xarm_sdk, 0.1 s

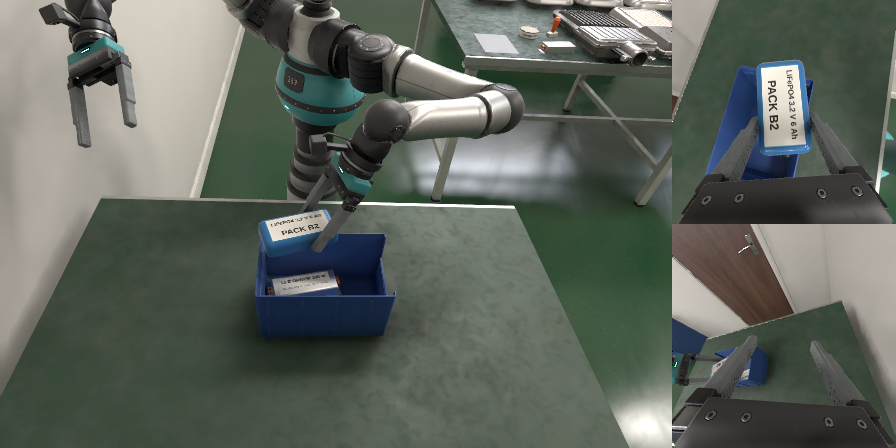R 563 93 328, 41 75 -52, 60 -65 -47, 80. L 370 352 168, 45 -23 -86, -44 -90 0, 70. Camera 793 753 737, -56 -46 -69, -68 73 7
right.set_servo_cartesian([563.3, 92.8, 328.5, -138.3, -45.6, 10.1])
right.set_gripper_position(848)
left.set_servo_cartesian([370.3, 351.7, 167.8, 179.9, -30.3, -26.3])
left.set_gripper_position(742)

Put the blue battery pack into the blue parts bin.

right.set_servo_cartesian([563.2, 92.8, 328.4, -138.4, -45.6, 10.1])
left.set_servo_cartesian([357.6, 400.0, 166.5, 180.0, -30.4, -29.3])
left.set_gripper_position(637)
